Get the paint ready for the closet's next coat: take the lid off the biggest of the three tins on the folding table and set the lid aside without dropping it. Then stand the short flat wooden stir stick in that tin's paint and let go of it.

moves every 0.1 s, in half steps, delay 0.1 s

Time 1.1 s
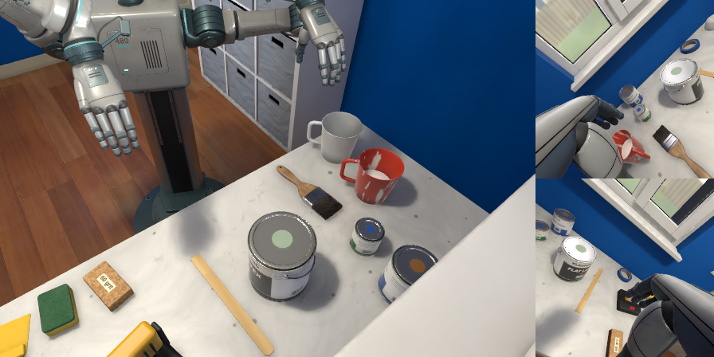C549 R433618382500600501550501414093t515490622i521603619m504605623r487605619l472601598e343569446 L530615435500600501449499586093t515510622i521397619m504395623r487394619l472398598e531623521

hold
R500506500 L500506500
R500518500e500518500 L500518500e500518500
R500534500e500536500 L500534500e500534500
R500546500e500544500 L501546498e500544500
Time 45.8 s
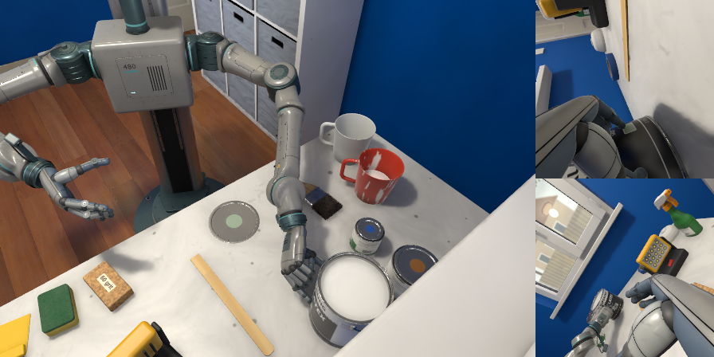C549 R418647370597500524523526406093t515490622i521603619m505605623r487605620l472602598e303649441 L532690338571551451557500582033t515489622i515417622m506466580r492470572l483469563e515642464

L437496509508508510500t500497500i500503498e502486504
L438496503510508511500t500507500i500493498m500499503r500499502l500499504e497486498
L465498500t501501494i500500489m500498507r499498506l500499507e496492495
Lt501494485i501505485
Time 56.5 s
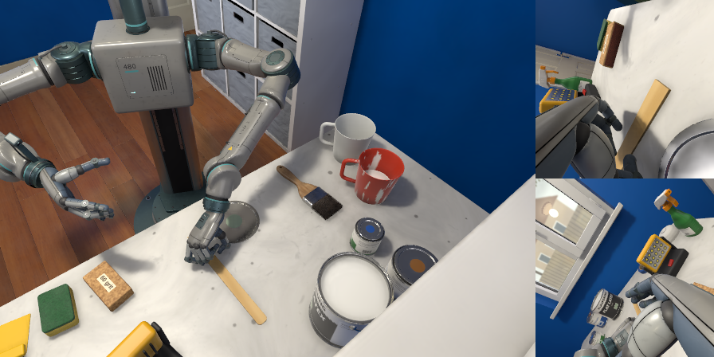C549 R418647370597500524523526406093t515490622i521603619m505605623r487605620l472602598e303649441 L472703358532587463576499565019t517479605i517425606m506464587r492469578l482467569e512632462

L536498454520500517500
L543502446526500522500
L537504452524500523500
L529502462519500518500
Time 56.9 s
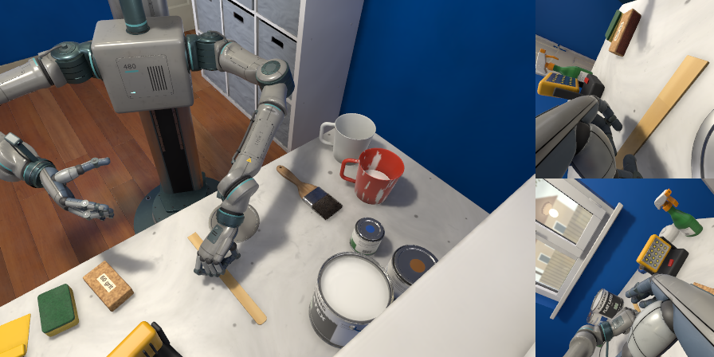C549 R418647370597500524523526406093t515490622i521603619m505605623r487605620l472602598e303649441 L480703348520595478576499565019t517479605i517425606m506464587r492469578l482467570e505641454

L518500478512500512500
hold
L504500498
hold
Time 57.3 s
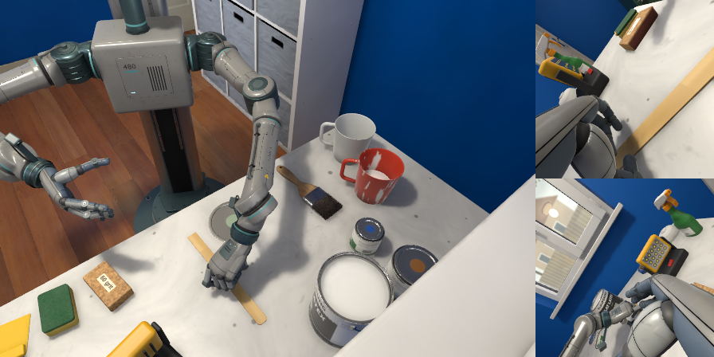C549 R418647370597500524523526406093t515490622i521603619m505605623r487605620l472602598e303649441 L482703344513598485576500565019t517479605i517425606m506464587r492469578l482467570e500645450

hold
hold
hold
L500504500
L500508500
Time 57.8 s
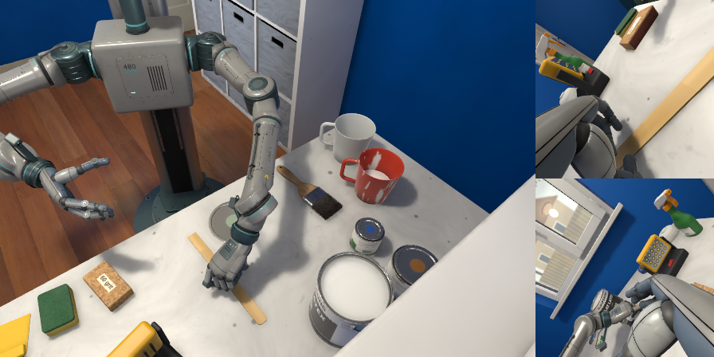C549 R418647370597500524523526406093t515490622i521603619m505605623r487605620l472602598e303649441 L482703344513598484576500565019t517479605i517425606m506464587r492469578l482467570e500645450

L500510500
L500508500
L500508500
L500508500
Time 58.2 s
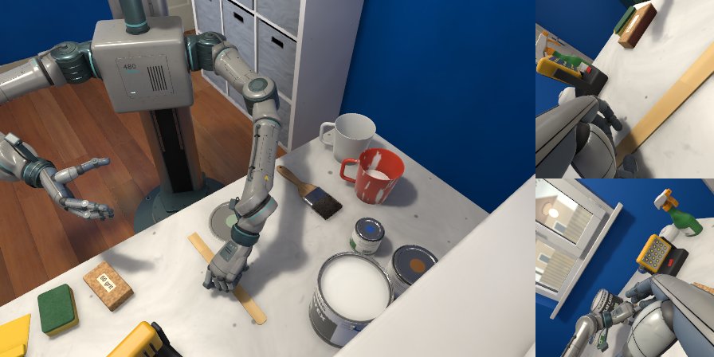C549 R418647370597500524523526406093t515490622i521603619m505605623r487605620l472602598e303649441 L482705344513598484576500565019t517479605i517425606m506464587r492469578l482467570e500646450

L500508500
L500508500
L500512500
L500500500i500499500
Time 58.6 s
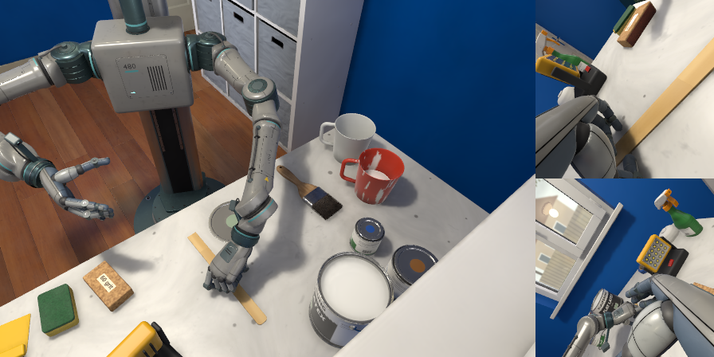C549 R418647370597500524523526406093t515490622i521603619m505605623r487605620l472602598e303649441 L482706344513598484576501565019t517479605i517426605m506464587r492469578l482467570e500646450

Li500499500
hold
hold
hold
hold
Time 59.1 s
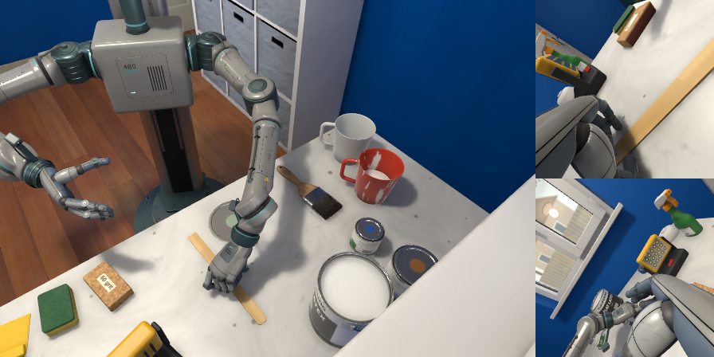C549 R418647370597500524523526406093t515490622i521603619m505605623r487605620l472602598e303649441 L482706344513598484576501565019t517479605i517425605m506464587r492469578l482467570e500646450

hold
L500502500
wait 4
Li500500501
L502504501
hold
hold
L500504500t501495499i501505500
hold
Li501505500
Li500505500
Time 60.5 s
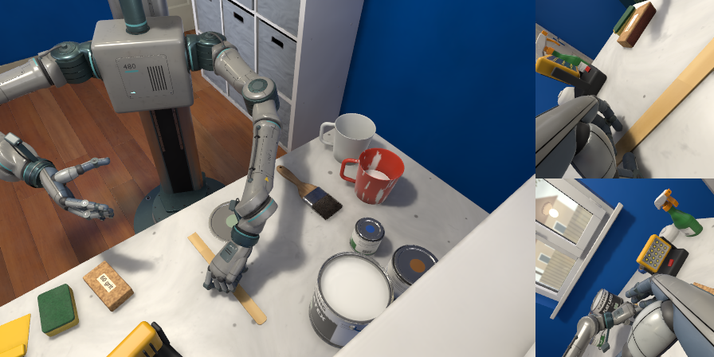C549 R418647370597500524523526406093t515490622i521603619m505605623r487605620l472602598e303649441 L482706344513598484576501565014t517475604i517428605m506464587r492469578l482467570e500646450

Lt500498500i500505500
Lt499503500i500505500
Li501505500
Li501505500
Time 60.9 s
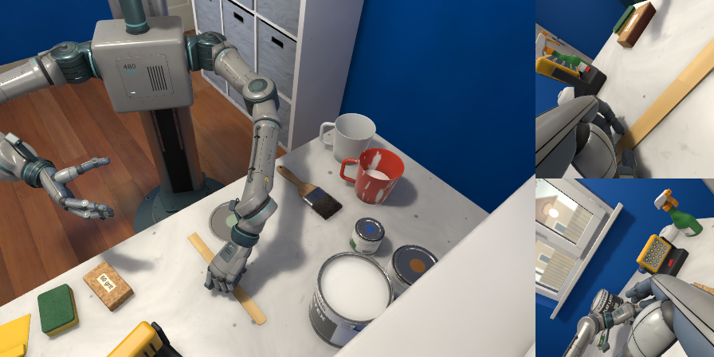C549 R418647370597500524523526406093t515490622i521603619m505605623r487605620l472602598e303649441 L482706344513598484576501565011t517475604i518433605m507464587r492469578l482467570e500646450

Li501505500
Li500505499
Li500505499
Li500505499
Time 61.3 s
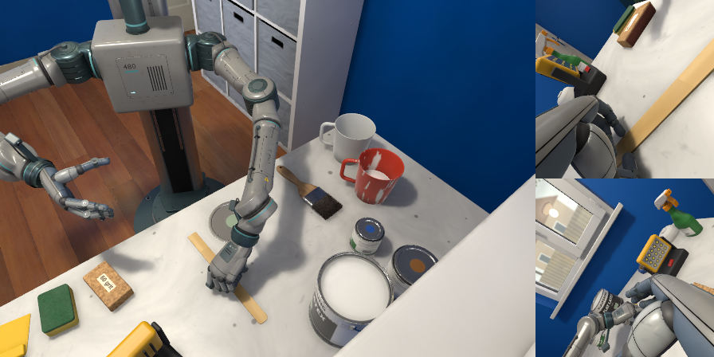C549 R418647370597500524523526406093t515490622i521603619m505605623r487605620l472602598e303649441 L482706344513598484576501565010t516477604i519439604m507464587r492469578l482467570e500646450

Li500502500
Lt501497499i500501499m500500499r500500499l501500500
Lt501495499i501502499m500501496r500501496l501501497
Lm500502496l501501496
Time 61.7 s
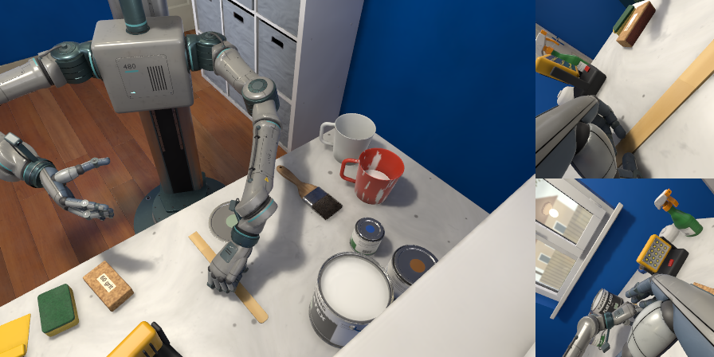C549 R418647370597500524523526406093t515490622i521603619m505605623r487605620l472602598e303649441 L483706345513598484576500565008t517476604i519441603m507464586r492469578l482468570e500646450

L500504500t501495498i501504498m500502496r500501496l501501496
Lt500496498i501506497m500502496r500501496l502501496
Lt500495498m500502496r500501496l502500496
Lm500501496r500501496l501500496
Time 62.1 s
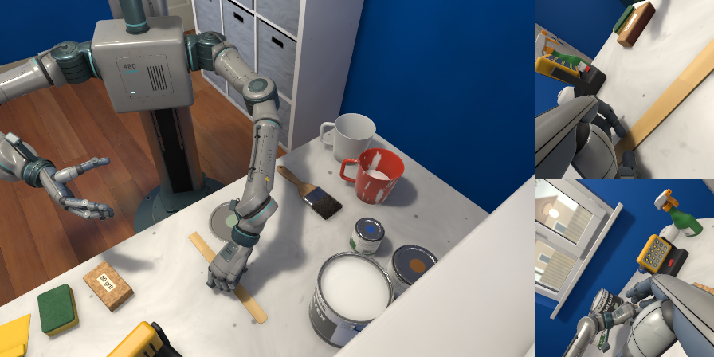C549 R418647370597500524523526406093t515490622i521603619m505605623r487605620l472602598e303649441 L483706345513598484576500565006t517474605i519440604m507467580r492470573l483469564e500646450

Lt500496497m500501496r500501496l501501496
Lm500501496r500501496l500501496
Lm500501496r500501496
L498504499m500501496r500501496l500500498
L498500499
L499494497m500500497r500500497l500499499
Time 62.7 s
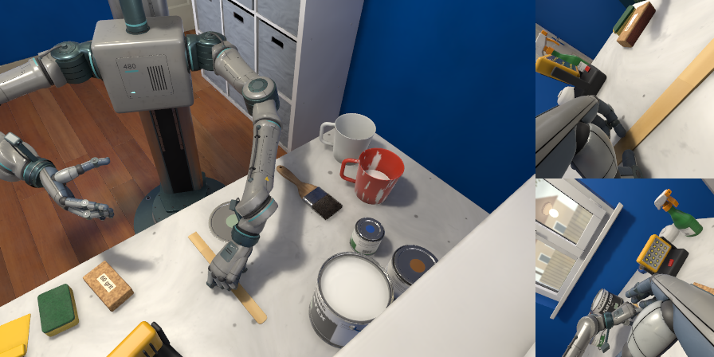C549 R418647370597500524523526406093t515490622i521603619m505605623r487605620l472602598e303649441 L483706345513598484576500565005t517473605i519439604m507468574r492472567l483470558e500646450

L501488498
L500480500t499499498i500506497m500499498
L499476502t499500498i500504498m500499501r500499499l501500502
L500472500m500499503r499499501l501500504
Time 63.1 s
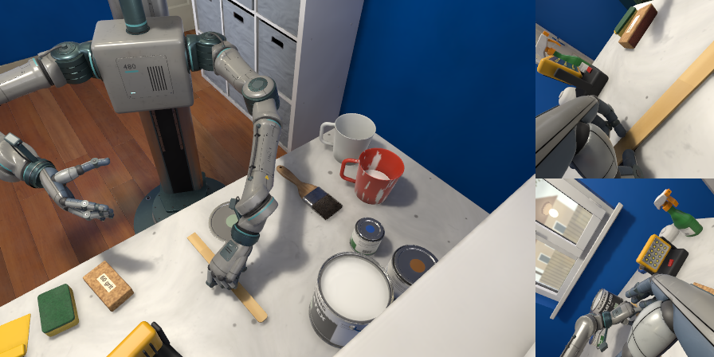C549 R418647370597500524523526406093t515490622i521603619m505605623r487605620l472602598e303649441 L482703344513598484576500565005t518473605i519439605m507468571r492472565l483469557e500644450

L501466498t499500499i501505498m500499505r499499502l501500505
L500462500r499499502
L500460500t500498500i500503499m500499503l500500503
L500470500t500496499i500503499m500500501r500500499
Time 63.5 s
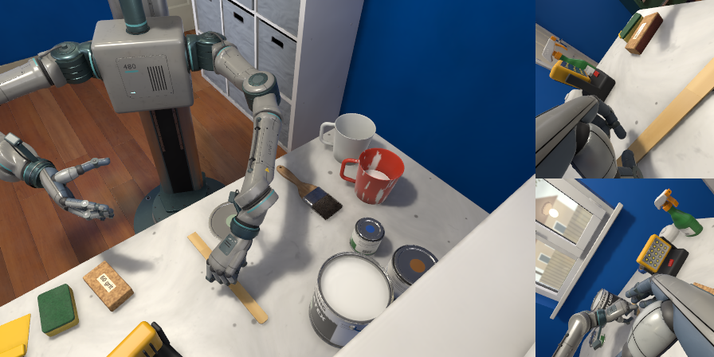C549 R418647370597500524523526406093t515490622i521603619m505605623r487605620l472602598e303649441 L483695344513598484576500565003t517474604i519444603m507467576r492471569l483469561e500640450

Lt500495500i500504499m499497511r500498509l499498510
Lt500495501i500503500
Lt500496501
L500500500t501495500
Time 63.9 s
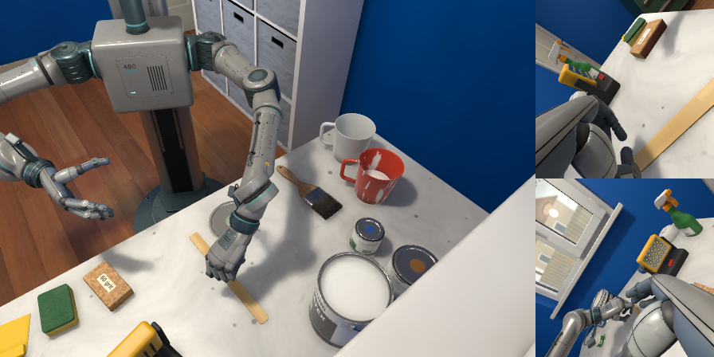C549 R418647370597500524523526406093t515490622i521603619m505605623r487605620l472602598e303649441 L483692344513598484576500565000t517468604i520447602m506465585r492469577l482468569e500639450

Lt501503500i498487503m500499501
L499504502503500502500t500513502i497479503
L497510505506500506500t499513502
L496516507508500507500
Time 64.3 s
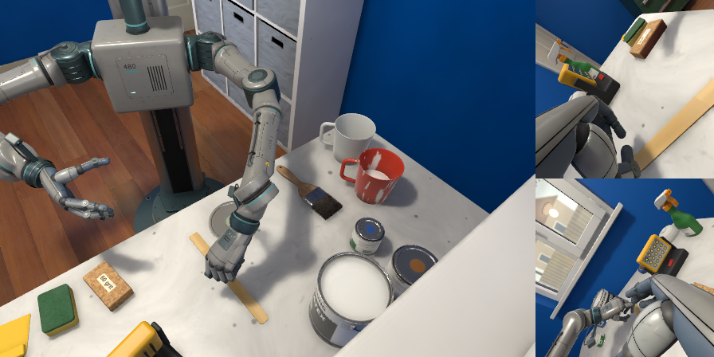C549 R418647370597500524523526406093t515490622i521603619m505605623r487605620l472602598e303649441 L482693345512598486576500565011t517474605i518432606m506463587r492468579l482467571e500640450

L495518509509500508500t500502499
L492518509511498509500
L494520510513498510500t500500499
L495520509510500511500
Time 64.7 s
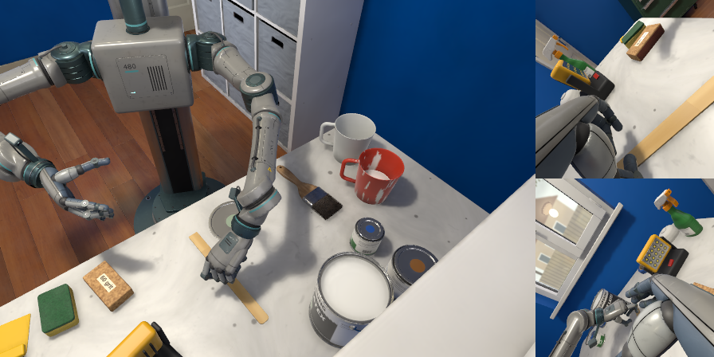C549 R418647370597500524523526406093t515490622i521603619m505605623r487605620l472602598e303649441 L481697347506600493576500566019t517478605i517426606m506463587r492468579l482467571e498643448

L495520509508500510500
L496518507508500507500
L498516503505500503500
L499516502
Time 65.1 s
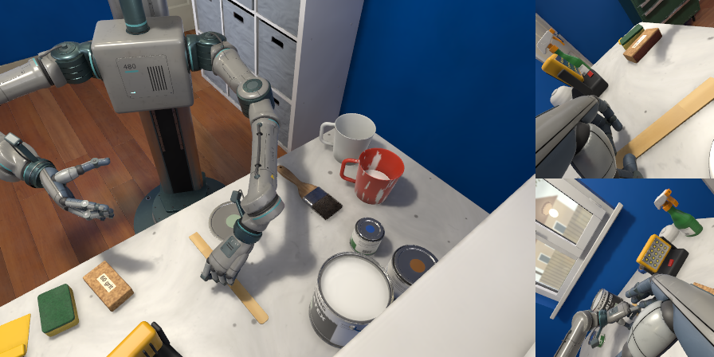C549 R418647370597500524523526406093t515490622i521603619m505605623r487605620l472602598e303649441 L480701349500600499576500566019t517478605i517426606m506463587r492468579l482467571e496645447

L500516500
L500512500
L500508500
hold
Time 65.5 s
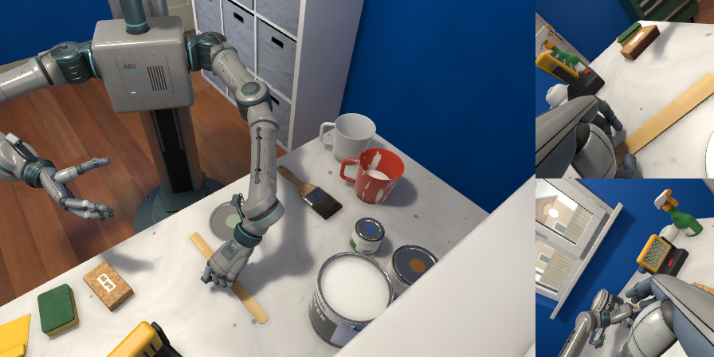C549 R418647370597500524523526406093t515490622i521603619m505605623r487605620l472602598e303649441 L480704349500600500576500565019t517478605i517426606m506463587r492468579l482467571e495647447

hold
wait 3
L500498500
hold
hold
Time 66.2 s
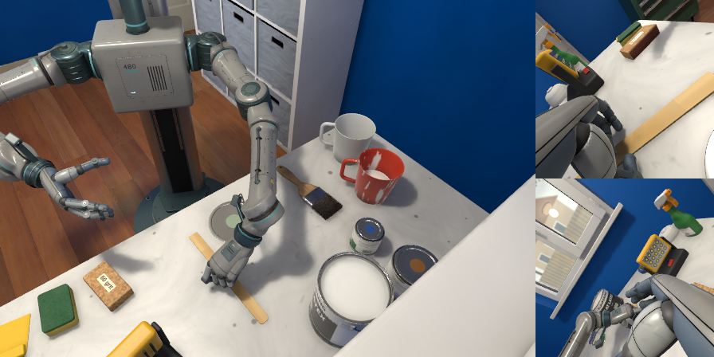C549 R418647370597500524523526406093t515490622i521603619m505605623r487605620l472602598e303649441 L480704349500600500576500566019t517478605i517426606m506463587r492468579l482467571e495647447

hold
L500502500
L500506500
L500508500
L500510500
L500510500
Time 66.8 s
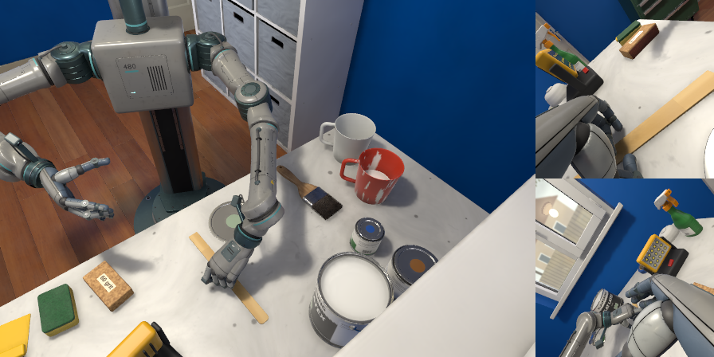C549 R418647370597500524523526406093t515490622i521603619m505605623r487605620l472602598e303649441 L480705349500600500576500566019t517478605i517426606m506463587r492468579l482467571e495647447

L500510500
L500510500
L500500500i500499500
hold
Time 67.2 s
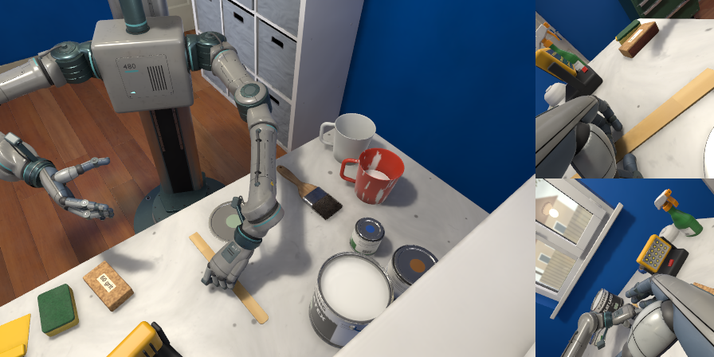C549 R418647370597500524523526406093t515490622i521603619m505605623r487605620l472602598e303649441 L480706349500600500575501566018t517478605i517427605m506463587r492468579l482467571e495648447

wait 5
L500502500
hold
hold
Lt500495499i500505500
hold
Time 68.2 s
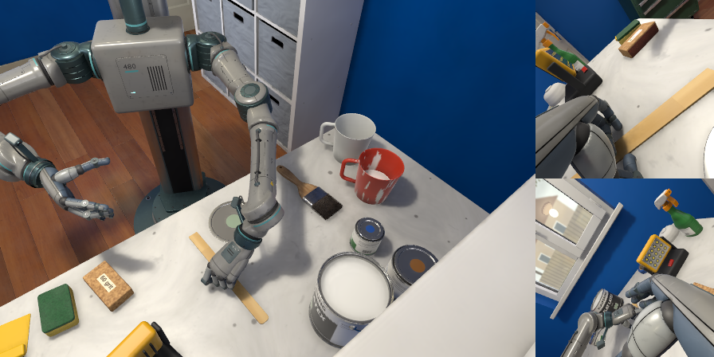C549 R418647370597500524523526406093t515490622i521603619m505605623r487605620l472602598e303649441 L480706349500600500576500566019t517478605i517426605m506463587r492468579l482467571e495647447

hold
Lt501498500i501505500
Lt501498500
Li500505500
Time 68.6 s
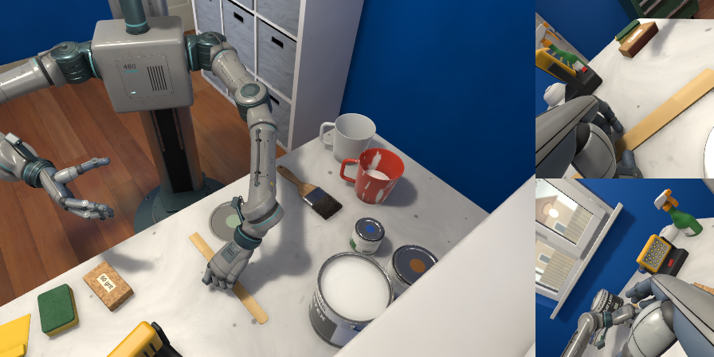C549 R418647370597500524523526406093t515490622i521603619m505605623r487605620l472602598e303649441 L480706349500600500576500566011t517473604i518432605m506464587r492468579l482467571e495647447

Lt500497500i500505500
Lt500497500
Lt500499500i500501500
Lt500499499i501502499m500501499r500501498l501500499
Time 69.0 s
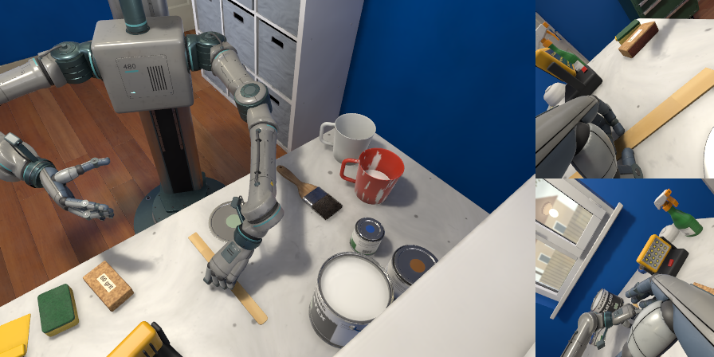C549 R418647370597500524523526406093t515490622i521603619m505605623r487605620l472602598e303649441 L480706349500600500576500566007t518471604i518435605m506464587r492468578l482467570e495647447

Lt500498498i501504498m500502496r500501496l501501496
L500504500
Lt500496498i501505498m501502496r500501496l501501496
Lt500495498m501502496r500501496l501501496
Lm500502496r500501496
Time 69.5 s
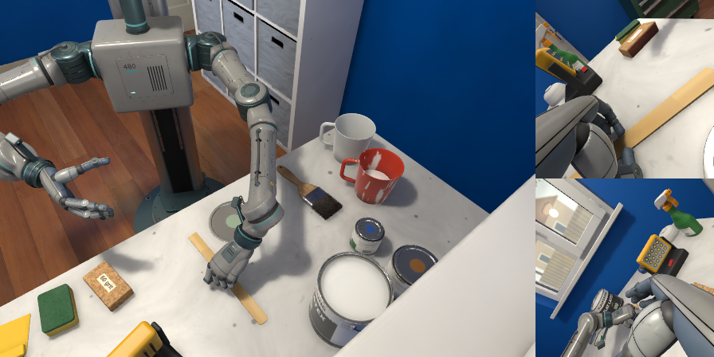C549 R418647370597500524523526406093t515490622i521603619m505605623r487605620l472602598e303649441 L480706349500600500575500566005t518471604i519437604m507466583r492470574l483469566e495647447

Li500505498m500501496r500501496l501500496
Lm500501496r500501496l501500496
Lm500501496r500501496l501500496
Lm500501496r500501496l501500496
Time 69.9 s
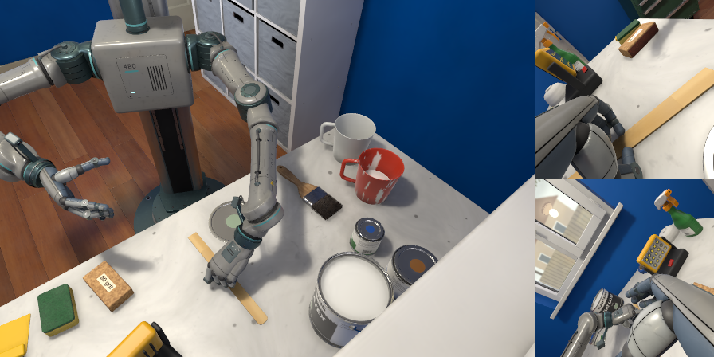C549 R418647370597500524523526406093t515490622i521603619m505605623r487605620l472602598e303649441 L480706349500600500576500566004t518470604i518436604m507468578r492471570l483469561e495647447

L501502498m500501496r500501496
L501498498
L500496500m500500497r500500497
L498492499
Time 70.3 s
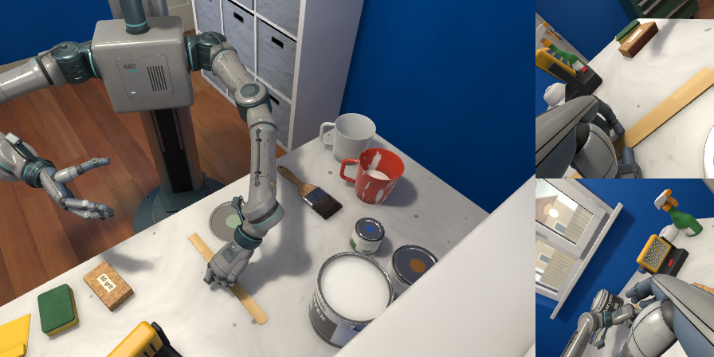C549 R418647370597500524523526406093t515490622i521603619m505605623r487605620l472602598e303649441 L480705349500600500576500565003t518470604i518436605m507469573r492472566l484469557e495647447

L500488500
L500484500m500499498r500499497
L500484500
L500482500
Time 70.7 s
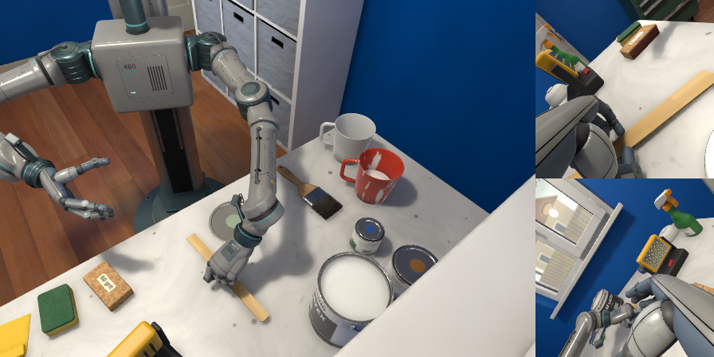C549 R418647370597500524523526406093t515490622i521603619m505605623r487605620l472602598e303649441 L480703349500600500576500566003t518470604i518436605m507468571r492471565l484469557e495646447

L500482500
L500480500
L498486499
L498492499
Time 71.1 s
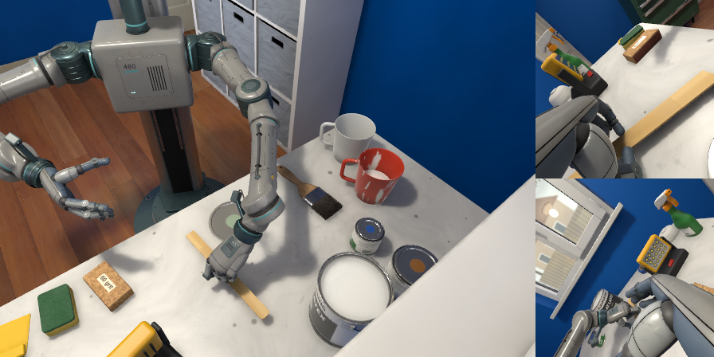C549 R418647370597500524523526406093t515490622i521603619m505605623r487605620l472602598e303649441 L480699349500600500576500566003t518470604i518436605m507467570r493471564l483469557e495644447

hold
hold
hold
L504490500497500498500
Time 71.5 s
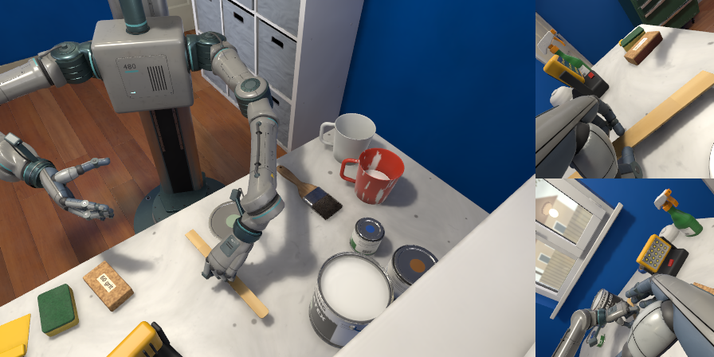C549 R418647370597500524523526406093t515490622i521603619m505605623r487605620l472602598e303649441 L480698349500600500576500566003t518470604i518436605m507467570r493471564l483469557e495644447

L510476499493500496500
L518456497491502492500
L524440495485504489500
L529428494483504485500
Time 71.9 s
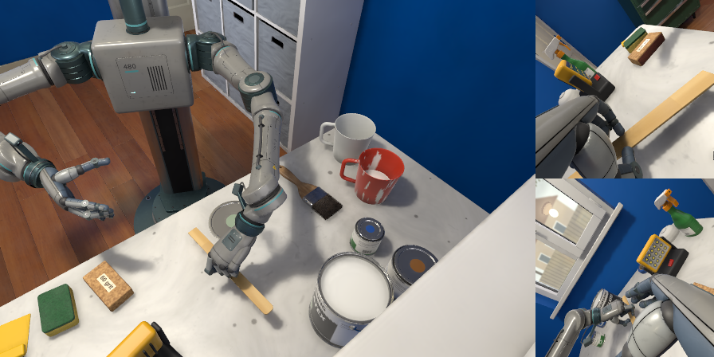C549 R418647370597500524523526406093t515490622i521603619m505605623r487605620l472602598e303649441 L483690348505600493577501564003t518470604i518436605m507467570r493471564l483469557e499639450

L537424492482504483500
L546424490482502480500
L551426488481500477500
L554422487480500474500e510472515
